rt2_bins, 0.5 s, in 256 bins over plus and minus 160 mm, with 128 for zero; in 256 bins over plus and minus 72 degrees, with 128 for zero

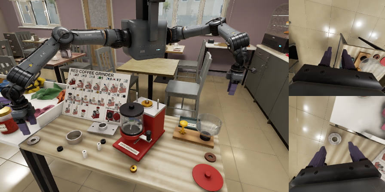R 269 -818 829, 0 0 -100, -97 26 0, 72. L 619 241 948, 0 0 -100, 71 -71 0, 34. Base. Camera 1089 -599 1344, -77 42 -47, 48 88 1

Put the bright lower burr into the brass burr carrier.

0 134 122 99 128 128 128 60 128 128 128 128 128 128 164 128 128 128
